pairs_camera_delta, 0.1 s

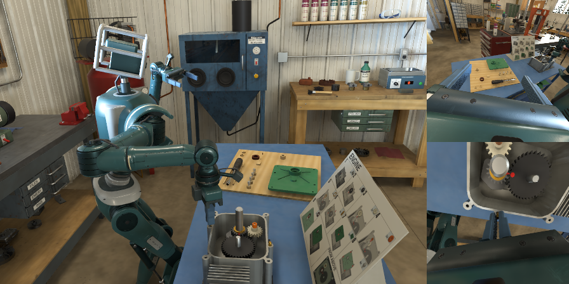R -9 223 920, 5 93 36, 30 33 -89, 6. L -126 -299 1554, 79 41 -46, -61 42 -67, 110. Base. Camera 682, -4 -93 -37

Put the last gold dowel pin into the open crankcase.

R: position x=+0 y=+5 z=+2 rotation rx=+0.0 ry=+0.0 rz=+0.0 grip=-6 | base forward=+0 left=+0 turn_left=+0.0
